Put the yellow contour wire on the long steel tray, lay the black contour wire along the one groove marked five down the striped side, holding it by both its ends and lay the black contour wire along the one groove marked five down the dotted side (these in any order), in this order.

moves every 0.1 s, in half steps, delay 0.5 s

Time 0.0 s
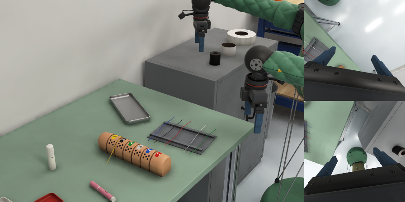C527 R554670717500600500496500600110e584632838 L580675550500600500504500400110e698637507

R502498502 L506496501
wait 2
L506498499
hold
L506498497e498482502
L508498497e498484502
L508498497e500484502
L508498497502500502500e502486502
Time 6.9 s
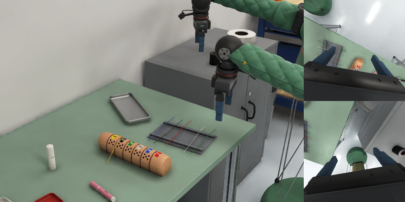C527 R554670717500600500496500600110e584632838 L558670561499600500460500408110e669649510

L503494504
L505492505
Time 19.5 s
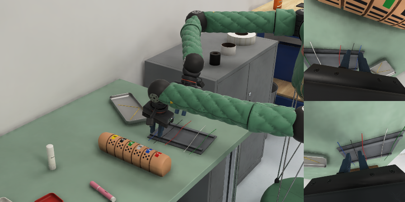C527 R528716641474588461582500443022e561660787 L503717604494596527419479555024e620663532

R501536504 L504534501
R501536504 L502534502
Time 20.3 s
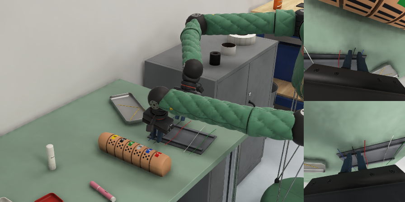C527 R528725641474588461583500444016e561665788 L503726605494596527419479555016e620666532

hold
hold
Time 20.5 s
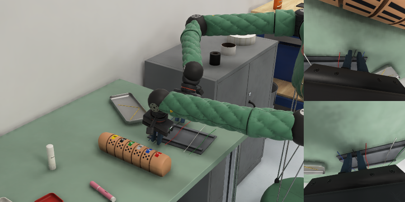C527 R528727641473588461583500444016e561666788 L503727604494596527419479555016e620666532

hold
hold
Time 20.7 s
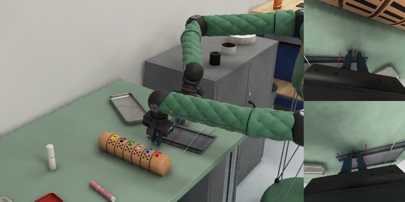C527 R528726641473588461583500444016e561666788 L503727604494596528419479555016e620666532

hold
hold
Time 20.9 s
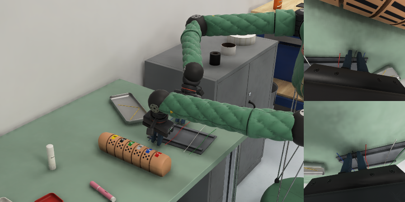C527 R528727641473588461583500444004e561666788 L503727605494596527419479555001e620666532

hold
L502494500
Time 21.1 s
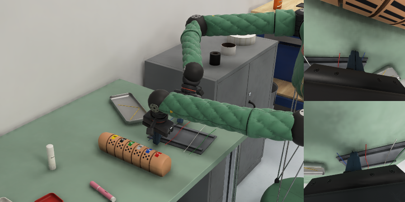C527 R528726641473588461583500444000e561666788 L503727604494596527419479555000e620666532

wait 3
R503478504 L502478502
R501458504 L502456502
R498432500 L498432498
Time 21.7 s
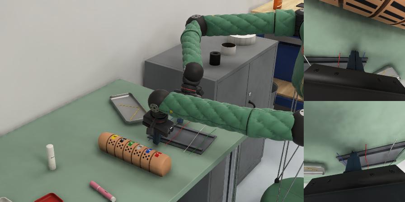C527 R528726641473588461583500444000e561666788 L503727604494596527419479555000e620666532

R493420495 L491420495
R479416483500502500500 L476416485500502500500e474472518
R466428473e492468457 L460424473
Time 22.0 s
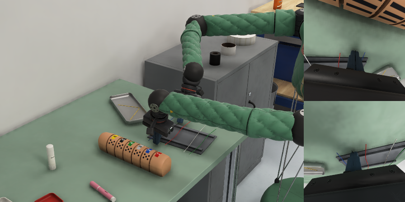C527 R528726641473588461583500444000e561665788 L503727604494596527419480555000e620666532

R448448459500502500500 L442446460500502500500
R437472452 L433472453
